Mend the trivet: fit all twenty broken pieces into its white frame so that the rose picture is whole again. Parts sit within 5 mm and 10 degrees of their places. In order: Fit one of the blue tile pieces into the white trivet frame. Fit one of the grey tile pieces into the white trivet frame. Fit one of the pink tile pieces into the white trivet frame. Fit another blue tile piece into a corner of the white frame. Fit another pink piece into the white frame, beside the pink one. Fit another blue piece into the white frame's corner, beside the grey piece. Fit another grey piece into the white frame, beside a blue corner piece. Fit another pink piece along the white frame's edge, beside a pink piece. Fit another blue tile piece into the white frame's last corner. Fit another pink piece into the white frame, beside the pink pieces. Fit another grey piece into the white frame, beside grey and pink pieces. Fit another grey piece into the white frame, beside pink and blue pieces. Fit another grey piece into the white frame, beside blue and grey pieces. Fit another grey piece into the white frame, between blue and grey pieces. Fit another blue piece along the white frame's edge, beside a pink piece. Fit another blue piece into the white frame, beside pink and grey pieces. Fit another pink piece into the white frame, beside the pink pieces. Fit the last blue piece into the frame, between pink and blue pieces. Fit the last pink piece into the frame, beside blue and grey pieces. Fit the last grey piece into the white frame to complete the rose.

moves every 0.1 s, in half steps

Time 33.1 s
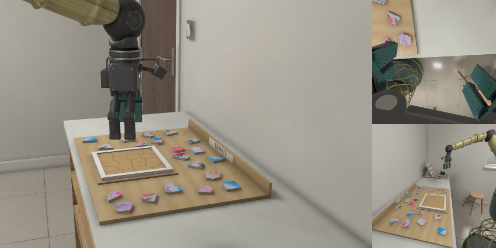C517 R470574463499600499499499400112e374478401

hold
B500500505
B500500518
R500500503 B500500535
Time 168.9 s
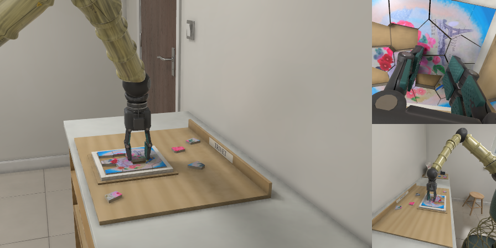C517 R464627569500600500598500521052e437489482

hold
hold
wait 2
R500492500
R500484500
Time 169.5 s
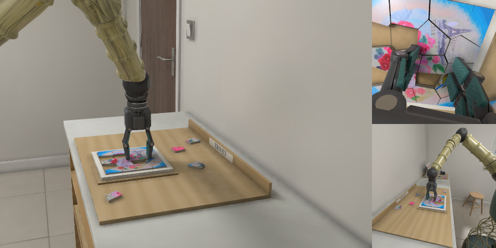C517 R464626569500600500598500521058e437489482

R504476505
R515474513500498500492
R541478539498494499500
R569488565498490499500e530540541
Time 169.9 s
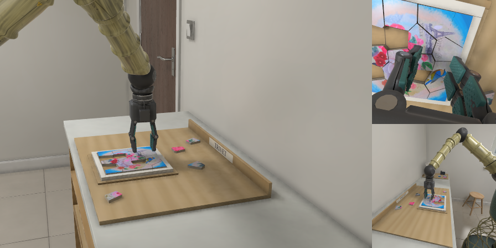C517 R470621574500600500597500524050e437489483

R592502589499486502500
R603512597500486500500
R598514593500486500500
R585512581500488497500e531568571
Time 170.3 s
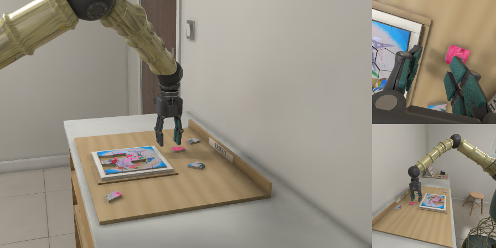C517 R490623594498600499594502534050e445503498

R559512556501492498500e521550547
R531510529501494498500e510526527
R512502511e503508510
hold
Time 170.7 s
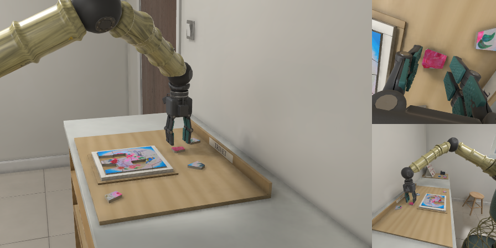C517 R497625600499600499593501537050e449511505

hold
hold
R499506502
R499514502
R500524500
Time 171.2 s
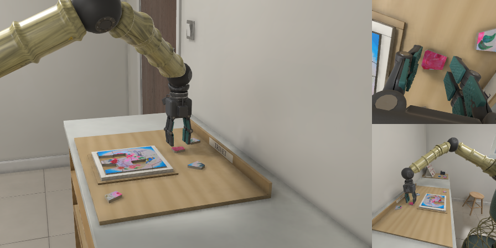C517 R496627600499600499593501537050e449511506

R500526500
R500522500
R500516500
R500508500
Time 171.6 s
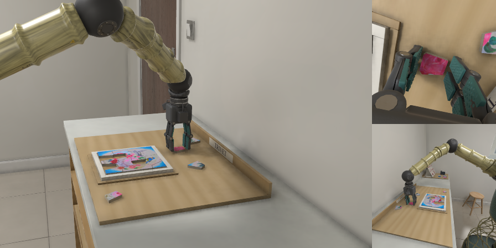C517 R497631600499600499593501537050e450514507

hold
R500498500501500498488
hold
hold
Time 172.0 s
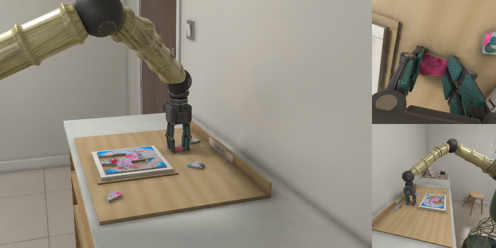C517 R497631600500600500593500537042e449513507

hold
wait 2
R499490502
R497476500
R492462497
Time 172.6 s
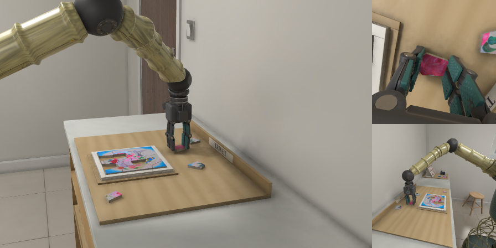C517 R497629600500600500593500537042e449512506

R482456490
R456460476499502502500e483458466
R426470460e477448452
R401484445e472442446
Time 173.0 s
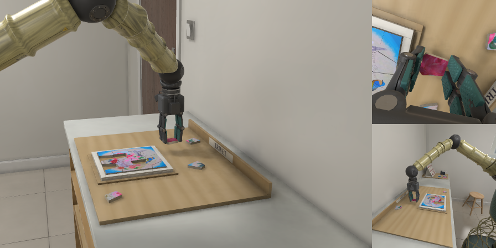C517 R488622595500600500593500536042e445503500

R387498438e466440447
R381510436499502502500e465444453
R381512436e464448460
R390512440e469454468
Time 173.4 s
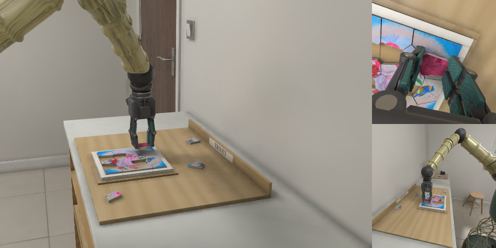C517 R464622581500600500594500535042e438490490

R405512448e473464476
R436512465e482478487
R465508483499502502500e492490494
R486504495
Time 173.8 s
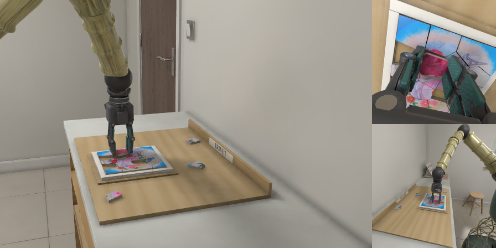C517 R450624573500600499594500535042e433484486

hold
hold
hold
R500502500
R500506500
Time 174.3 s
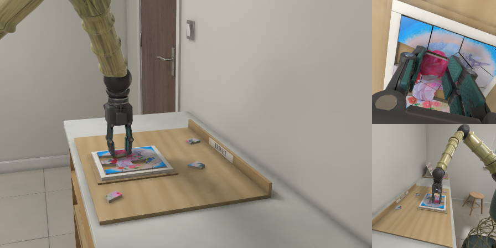C517 R449625573500600499594501534042e433485486

R500508500500498500500
R500510500
R500508500
hold
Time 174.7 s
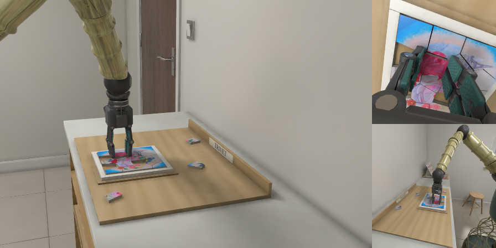C517 R449627573499600499594501535042e434486487

R499502502
hold
R500500500
hold
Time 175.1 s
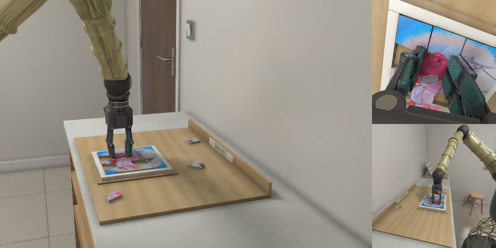C517 R449627573500600499594501535042e434486487

R498498499500500500512
hold
hold
hold
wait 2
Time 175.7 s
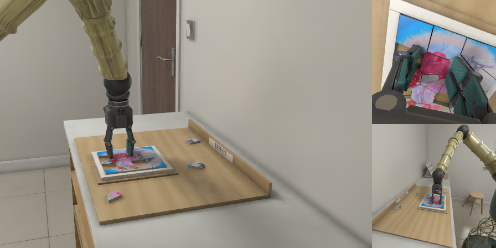C517 R449627573500600499594501535054e434485487

R500494500
R502486501
R505478503
R514474512500498500500
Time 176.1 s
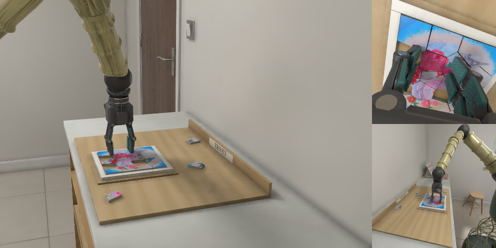C517 R449624573500600499594501535054e433485486

R537476531500494500500
R560482550500490500500e525530517
R582492565500488500500e534546531
R595496574500486500500e538556544
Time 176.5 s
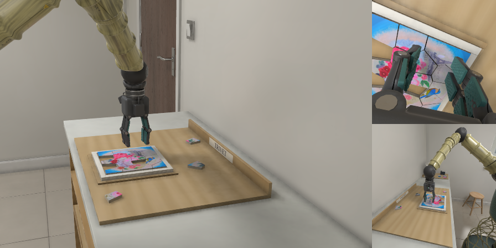C517 R464620585499600499591501542054e438490489

R599500579501484498500e539560552
R600500580501484498500e536562557
R600502580501484498500e532564562
R601506578501484498500e529570567
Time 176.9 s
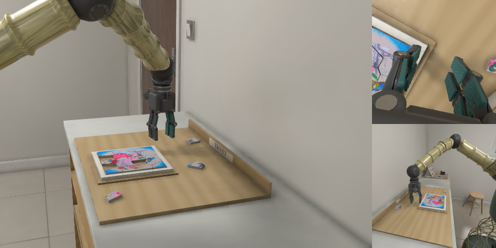C517 R484621602499600499585502553054e445504502

R600510577501484498500e527574573
R598514576501486498500e522580577
R591516572502486497500e517578573
R578516562501488496500e509572570
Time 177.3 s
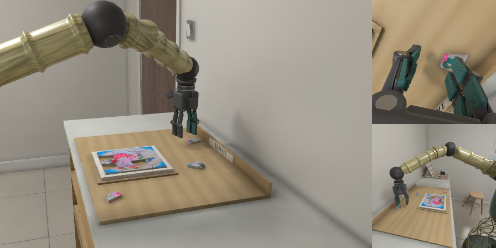C517 R504624618498600499579502562054e450521518

R553512542501492496500
R527508524
R511502508501498498500
hold
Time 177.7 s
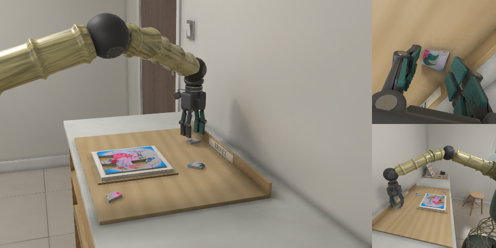C517 R510625622499600499577501564054e450529525

hold
R500500500
R500500500
R500508500
R500516500
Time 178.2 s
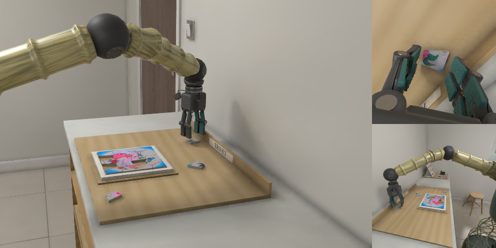C517 R510626622499600499577501564054e451529525

R500522500
R500524500
R499522502
R499516502
